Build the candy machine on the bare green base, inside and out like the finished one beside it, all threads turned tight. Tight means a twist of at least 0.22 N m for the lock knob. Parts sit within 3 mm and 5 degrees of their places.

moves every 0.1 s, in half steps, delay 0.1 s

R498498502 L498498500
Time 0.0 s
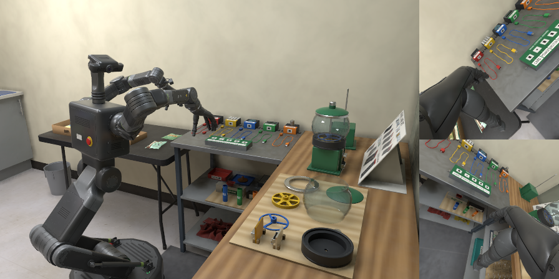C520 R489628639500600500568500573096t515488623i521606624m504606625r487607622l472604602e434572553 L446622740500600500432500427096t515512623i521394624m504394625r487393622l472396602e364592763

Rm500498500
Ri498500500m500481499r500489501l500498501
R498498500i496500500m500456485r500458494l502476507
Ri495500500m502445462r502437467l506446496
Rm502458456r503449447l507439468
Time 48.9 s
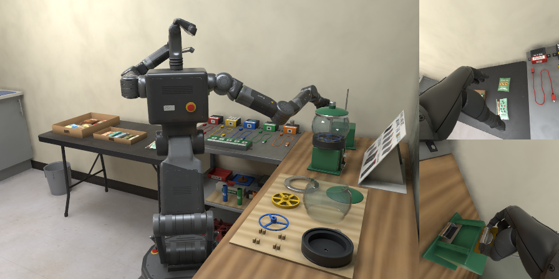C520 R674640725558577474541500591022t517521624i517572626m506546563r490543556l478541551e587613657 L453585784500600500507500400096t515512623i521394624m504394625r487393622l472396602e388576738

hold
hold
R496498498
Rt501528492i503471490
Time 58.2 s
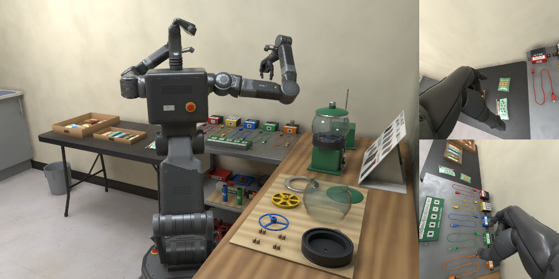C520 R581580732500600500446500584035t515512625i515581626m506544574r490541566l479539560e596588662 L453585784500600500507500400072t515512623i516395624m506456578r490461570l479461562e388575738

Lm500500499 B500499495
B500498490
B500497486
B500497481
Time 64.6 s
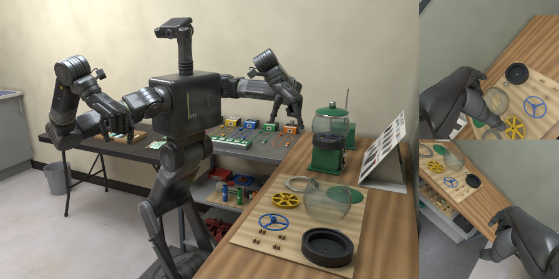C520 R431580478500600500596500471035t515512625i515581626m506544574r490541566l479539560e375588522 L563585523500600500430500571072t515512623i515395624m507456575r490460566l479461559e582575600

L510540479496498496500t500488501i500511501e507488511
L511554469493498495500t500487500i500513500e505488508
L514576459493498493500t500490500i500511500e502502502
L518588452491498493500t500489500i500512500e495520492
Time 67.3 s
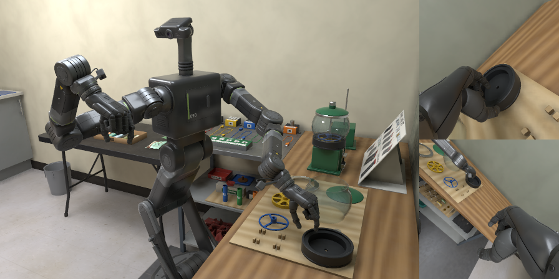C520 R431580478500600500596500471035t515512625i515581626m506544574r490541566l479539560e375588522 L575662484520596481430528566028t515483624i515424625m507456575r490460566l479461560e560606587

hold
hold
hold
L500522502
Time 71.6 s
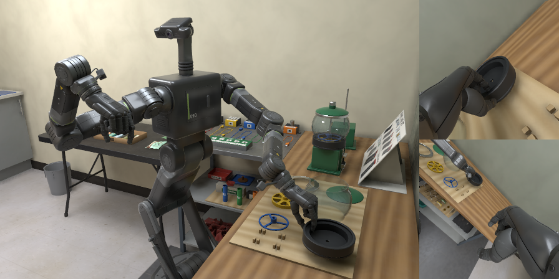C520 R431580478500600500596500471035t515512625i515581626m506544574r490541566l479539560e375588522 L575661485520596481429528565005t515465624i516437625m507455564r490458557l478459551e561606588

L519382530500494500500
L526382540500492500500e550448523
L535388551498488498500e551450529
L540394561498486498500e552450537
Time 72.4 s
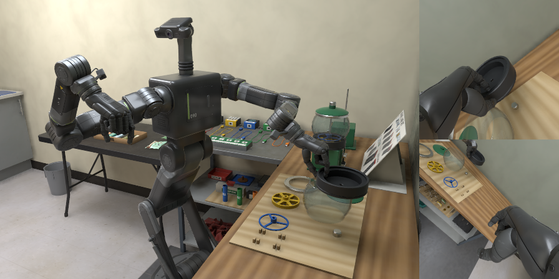C520 R431580478500600500596500471035t515512625i515581626m506544574r490541566l479539560e375588522 L589622504523596484421528554004t515465624i516437625m507455563r490458556l478459551e581589601

L563440591500480498500e542470560
L565448594500480498500e540472567
L567452598498478498500e536476567
L567456598498478498500e533484571
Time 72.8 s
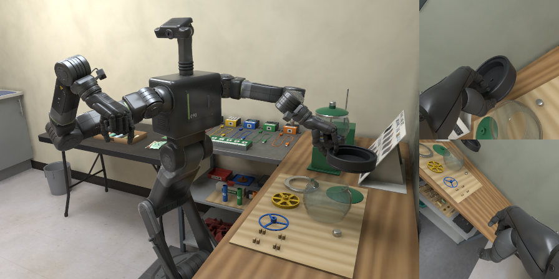C520 R431580478500600500596500471035t515512625i515581626m506544574r490541566l479539560e375588522 L602611522526596487414529543004t515465624i516437625m507455563r490458556l478459551e590584613

L567456596500478498500e526484566
L567456596500478498500e525480570
L565454596500478498500
L565458596500480498500
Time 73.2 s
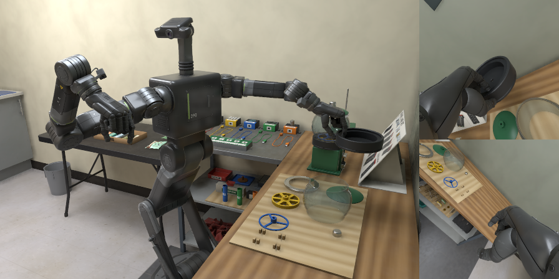C520 R431580478500600500596500471035t515512625i515581626m506544574r490541566l479539560e375588522 L615603540528596490409530530004t515465624i516437625m507455563r490458556l478459551e596580627

L567452596500480498500
L567456596500478498500
L567456596500478498500e506480564
L565456596500478498500e506476564
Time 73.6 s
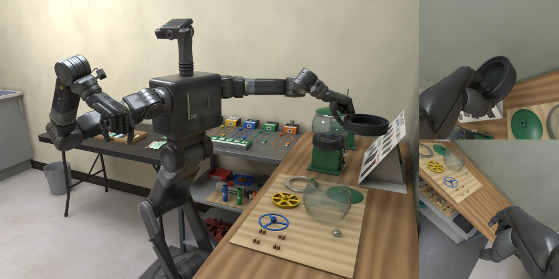C520 R431580478500600500596500471035t515512625i515581626m506544574r490541566l479539560e375588521 L628595559529595494406530516004t514465624i516437625m507455563r490458556l478459551e599578640

L567456596500478498500
L567462596500478498500t507462480i508539478r500499499
L567452596500478498500
L567454598500478498500
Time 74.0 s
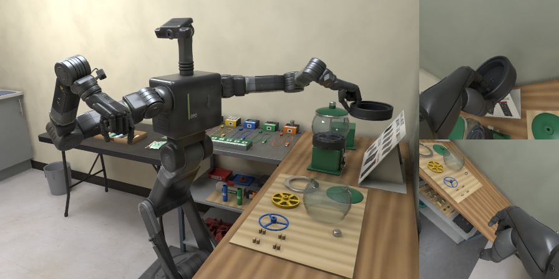C520 R431580478500600500596500471035t515512625i515581626m506544574r490541566l479539560e375588522 L642587577530595498405530502004t514465624i516437625m507455563r490457556l478459551e600574652

L565456596500480498500
L567456596500480496500e494480543
L567456596502478496500
L567458596502478496500
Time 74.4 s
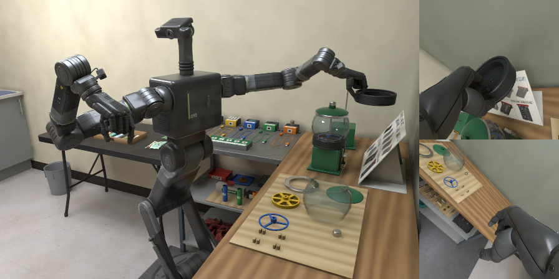C520 R431580478500600500596500471035t515512625i515581626m506544574r490541566l479539560e375588522 L655579596531595503405531489005t515465624i515437625m507455563r490457556l478459551e599572662

L565458594500478498500
L565456594500480498500
L558460585502482498500
L544470562502486496500
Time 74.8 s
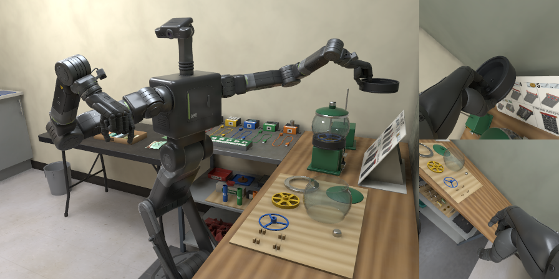C520 R431580478500600500596500471035t515512625i515581626m506544574r490541566l479539560e375588522 L668571614530595507408531475004t515465624i515437625m507455563r490457556l478459551e598569667

L525480536500490496500
L511488515
Le498494504
L498498500502500498500
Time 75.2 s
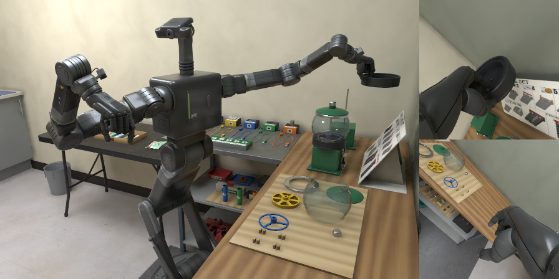C520 R431580478500600500596500471035t515512625i515581626m506544574r490541566l479539560e375588522 L673568621530595509410532470004t515465624i515437625m507455563r490457556l478459551e598567667

L498498500
hold
hold
hold
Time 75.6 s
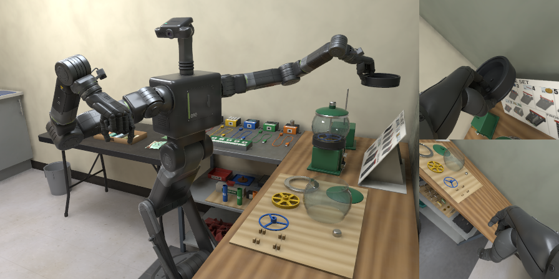C520 R431580478500600500596500471035t515512625i515581626m506544574r490541566l479539560e375588522 L673568621531595510410532470005t515465624i515437625m507455563r490457556l478459551e598567668

L498498498
hold
hold
hold
B500501501
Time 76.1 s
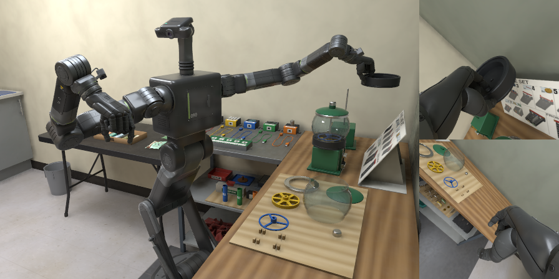C520 R431580478500600500596500471035t515512625i515581626m506544574r490541566l479539560e375588522 L673568621531595510410532470005t515465624i515437625m507455563r490457556l478459551e598567668

B500507510
B499519526
B498532544
B497543558
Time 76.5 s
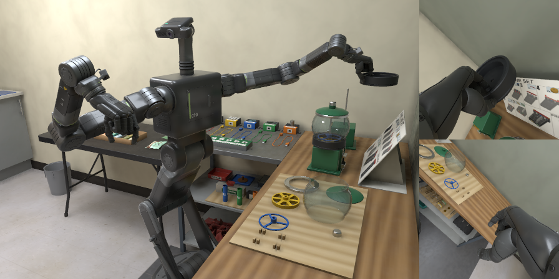C520 R437581478501600501597500474035t515512625i515581626m506544574r490541566l479539560e380588521 L674567628531595511411533468005t515465624i515437625m507455563r490457556l478459551e598567674

L512506517 B497547564
B497546562
B497541556
B497533544
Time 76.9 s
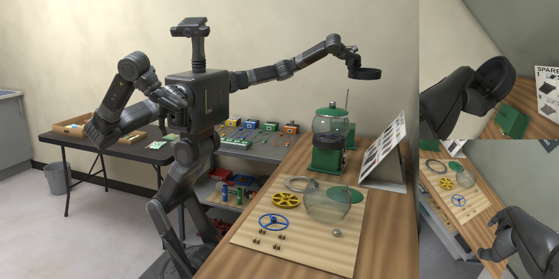C520 R476579491499600500600501492035t515512625i515581626m506544574r490541566l479539560e410588520 L683569681527595515418531452004t515465624i515437625m507455563r490457556l478459551e597567709

B499518526
hold
hold
hold
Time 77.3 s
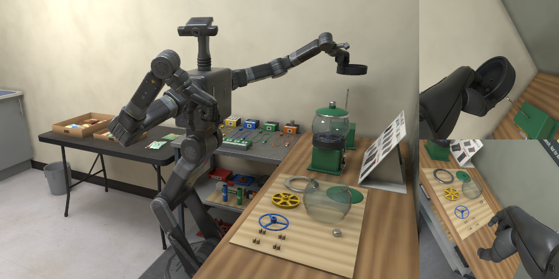C520 R493579498500600500600500501035t515512625i515581626m506544574r490541566l479539560e425588522 L681568706526595518423532445005t515465624i515437625m507455563r490457556l478459551e595567727

hold
hold
hold
hold
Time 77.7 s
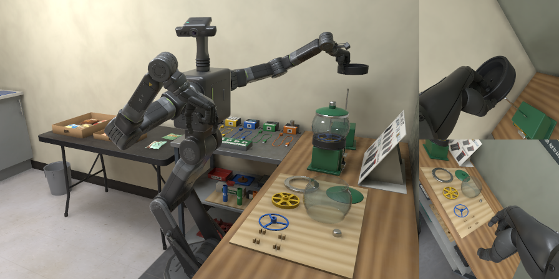C520 R491580496500600501600500500035t515512625i515581626m506544574r490541566l479539560e425588521 L680568703526595518423532445005t515465624i515437625m507455563r490457556l478459551e595567726

hold
hold
L496506498
L496522502
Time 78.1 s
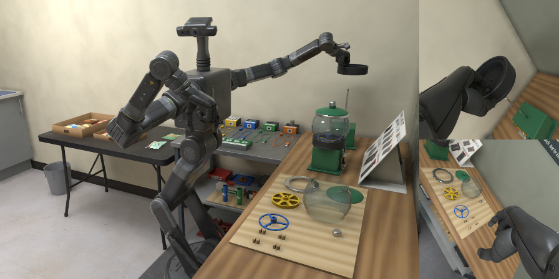C520 R492580497500600500600500501035t515512625i515581626m506544574r490541566l479539560e425588521 L681568704526595518423532445005t515465624i515437625m507455563r490457556l478459551e595567726

L495544509
L495558511502498498500t507463481i509539477
L495562507
L496558504
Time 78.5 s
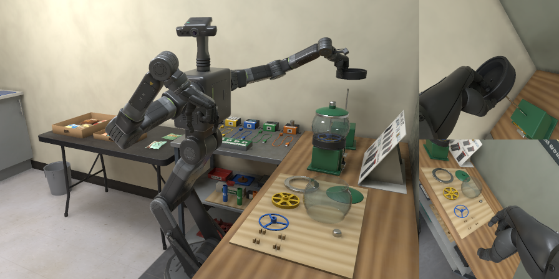C520 R492580496500600500600500501035t515512625i515581626m506544574r490541566l479539560e425588521 L680576705527595519423532445005t515465624i515437625m507455563r490457556l478459551e593571730

L498546500
L500534500
L500518498
L498508500
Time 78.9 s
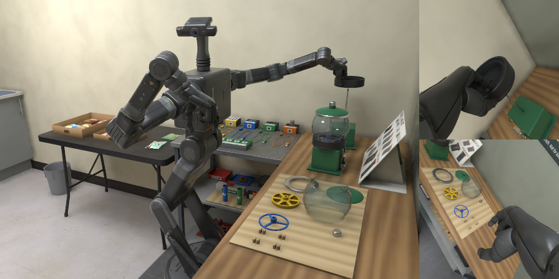C520 R492580497500600500600500501035t515512625i515581626m506544574r490541566l479539560e425588521 L680586705527594519423533445005t516466624i515437625m507455563r490457556l478459551e592574732

L498502500
hold
hold
hold
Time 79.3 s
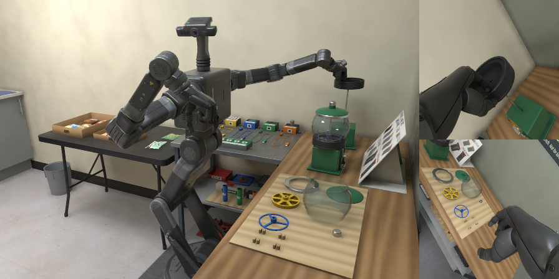C520 R492580497500600500600500501035t515512625i515581626m506544574r490541566l479539560e425588521 L680588705527595519423533445005t516466624i515437625m507455563r490457556l478459551e591575733

L500498500500500502500
L500500498501498506500
L500502498501498506500
L500504498t504463481
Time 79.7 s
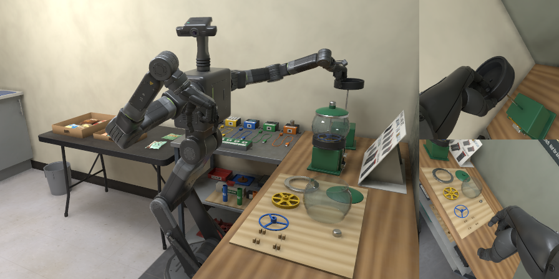C520 R492580497500600500600500501035t515512625i515581626m506544574r490541566l479539560e425588521 L679588705524595519423530444005t516466624i515437625m507455563r490457556l478459551e592575732

L500506500
L500508500500500500500
L498508500
L498508500
